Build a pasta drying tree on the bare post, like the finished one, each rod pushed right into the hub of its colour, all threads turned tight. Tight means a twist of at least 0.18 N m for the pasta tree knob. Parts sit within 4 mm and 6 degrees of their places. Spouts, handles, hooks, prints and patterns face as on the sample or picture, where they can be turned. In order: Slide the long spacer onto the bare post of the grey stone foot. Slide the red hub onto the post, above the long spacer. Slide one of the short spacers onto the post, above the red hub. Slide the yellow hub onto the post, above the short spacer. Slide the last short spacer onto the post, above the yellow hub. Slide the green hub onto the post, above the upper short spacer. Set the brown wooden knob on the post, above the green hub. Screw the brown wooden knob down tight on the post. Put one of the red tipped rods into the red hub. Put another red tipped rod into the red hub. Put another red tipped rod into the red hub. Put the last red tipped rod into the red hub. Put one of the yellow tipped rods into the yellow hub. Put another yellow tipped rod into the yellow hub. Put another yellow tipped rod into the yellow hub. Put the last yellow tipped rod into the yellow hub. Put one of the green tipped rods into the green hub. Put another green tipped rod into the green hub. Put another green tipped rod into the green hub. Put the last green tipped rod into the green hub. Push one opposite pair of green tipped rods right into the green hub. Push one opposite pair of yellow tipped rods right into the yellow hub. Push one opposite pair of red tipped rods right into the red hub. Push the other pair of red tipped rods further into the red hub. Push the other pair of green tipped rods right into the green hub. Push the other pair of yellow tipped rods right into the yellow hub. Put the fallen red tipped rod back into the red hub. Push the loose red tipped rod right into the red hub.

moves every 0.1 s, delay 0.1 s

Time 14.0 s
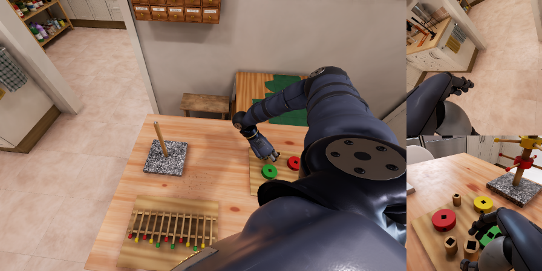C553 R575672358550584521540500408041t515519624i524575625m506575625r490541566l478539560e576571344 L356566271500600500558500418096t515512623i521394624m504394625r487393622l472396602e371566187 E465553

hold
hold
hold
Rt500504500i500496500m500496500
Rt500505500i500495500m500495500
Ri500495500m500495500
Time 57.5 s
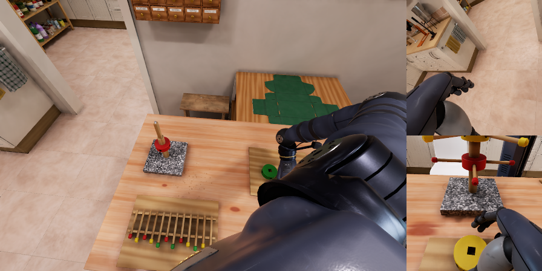C553 R597679319549584477458500409078t515500625i524593626m507593626r490540566l479539560e603573323 L356566271500600500558500418096t515512623i521394624m504394625r487393622l472396602e371566187 E465553

R500515501
R501509500
R500504500
hold
hold
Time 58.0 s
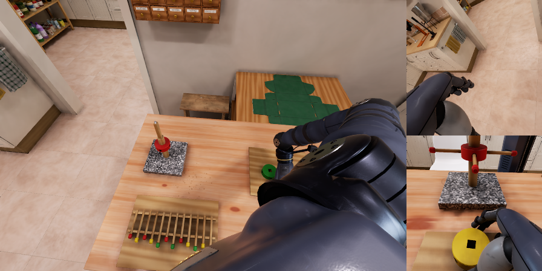C553 R597686319549584477458500409078t515500625i524593626m507593626r490540566l479539560e599579324 L356566271500600500558500418096t515512623i521394624m504394625r487393622l472396602e371566187 E465553

hold
Rt500504500i500496500m500495500
hold
Rt500504500i500496500m500495500
Rt500504500i500496500m500500499
Rt500504500i500496500
Rt500504500i500496500
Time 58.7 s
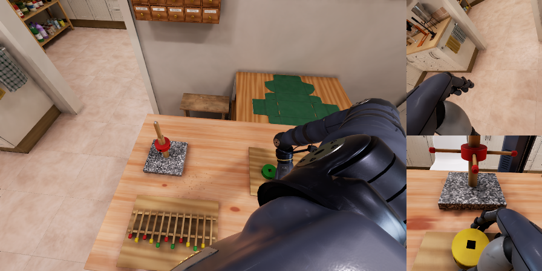C553 R597686319549584477458500409069t515504625i524588626m507589625r490540566l479539560e599579324 L356566271500600500558500418096t515512623i521394624m504394625r487393622l472396602e371566187 E465553

Rt500504500i500496500m500501500
Rt500504500i500495500
Rt500503500i500499500m500498500
Rt500510500i500496500m499494500r500500498l500501498
Rt501516499i499493500m499491500r500500497l501500497
Rt501517499i499491500l501500497
